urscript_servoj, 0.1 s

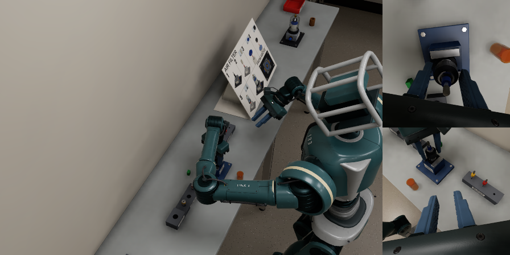R joints 30 30 -23 135 -123 92 -4, 401 -80 195, 41 58 -70, 87 -48 11, 25. L joints 79 30 -86 93 -99 90 -36, 477 108 88, 0 0 -100, -99 15 0, 43. Torso joints 457. Base. Camera -209 1053 1549, 44 -52 -74, -79 -61 -5
servoj([0.5308, 0.5298, -0.4081, 2.3640, -2.1416, 1.6093, -0.0637]) # right
rq_move(197) # right
servoj([1.3839, 0.5201, -1.4956, 1.6277, -1.7318, 1.5668, -0.6237]) # left
rq_move(155) # left
set_torso([0.457])
set_base([0.000, 0.000, 0.0000])

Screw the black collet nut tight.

servoj([1.3668, 0.5198, -1.4722, 1.6274, -1.7439, 1.5807, -0.2087]) # left
